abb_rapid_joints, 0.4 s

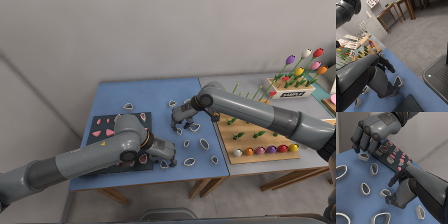R joints 41 55 -56 112 87 -57 -40, 479 -69 51, -1 0 -100, -4 100 1, 14, tips 17 25 123, 25 68 125, 6 44 74, -13 40 66. L joints 22 50 -56 136 60 -64 -24, 326 6 50, 0 0 -100, 12 99 0, 25, tips 16 -18 124, 26 -75 125, 6 -44 75, -13 -40 66. Torso joints 670. Base. Head -2 52. Camera 125 -2 617, 61 -2 -79, -3 -100 0
T_ROB_R: MoveAbsJ [41.1,54.8,-56.0,111.6,87.2,-57.0,-40.1], vmax, fine, tool0;
T_ROB_R: g_MoveTo 14.2;
T_ROB_R: Set_thumb [16.6,25.0,123.2];
T_ROB_R: Set_index [25.4,67.8,124.9];
T_ROB_R: Set_middle [5.6,43.7,74.4];
T_ROB_R: Set_ring [-13.1,40.0,66.3];
T_ROB_L: MoveAbsJ [22.0,49.6,-56.1,135.6,59.6,-63.6,-23.8], vmax, fine, tool0;
T_ROB_L: g_MoveTo 24.9;
T_ROB_L: Set_thumb [16.4,-17.7,123.6];
T_ROB_L: Set_index [26.1,-74.8,125.3];
T_ROB_L: Set_middle [5.6,-43.6,74.5];
T_ROB_L: Set_ring [-13.1,-40.3,66.2];
Set_torso [669.7];
Set_base [0.0,0.0,0.0];
Set_head [-1.7,52.1];

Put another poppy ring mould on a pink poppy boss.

T_ROB_R: g_MoveTo 14.5;
T_ROB_R: Set_thumb [16.6,24.8,123.2];
T_ROB_R: Set_index [25.1,67.9,124.9];
T_ROB_R: Set_middle [5.6,43.8,74.1];
T_ROB_R: Set_ring [-13.2,40.3,66.2];
T_ROB_L: MoveAbsJ [20.8,48.8,-58.5,132.9,57.0,-61.5,-26.1], vmax, fine, tool0;
T_ROB_L: g_MoveTo 25.1;
T_ROB_L: Set_thumb [16.5,-17.5,123.6];
T_ROB_L: Set_index [26.3,-74.8,125.3];
T_ROB_L: Set_middle [5.6,-43.4,74.3];
T_ROB_L: Set_ring [-13.3,-39.9,66.0];
Set_head [-1.9,52.0];
